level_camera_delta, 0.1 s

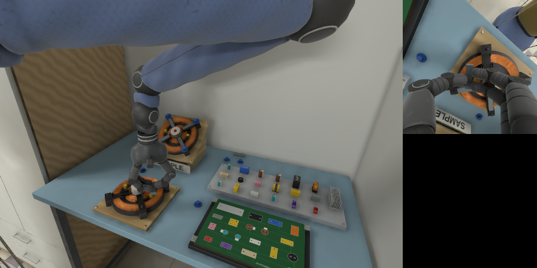R -156 501 619, 0 100 0, -99 0 -16, 7, tips 0 -17 159, 15 13 160, -15 12 160. Base. Camera 583, 1 44 90, 100 -1 0

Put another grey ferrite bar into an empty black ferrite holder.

R472505483500483500493t500505497i500497498m500495497 B500500500
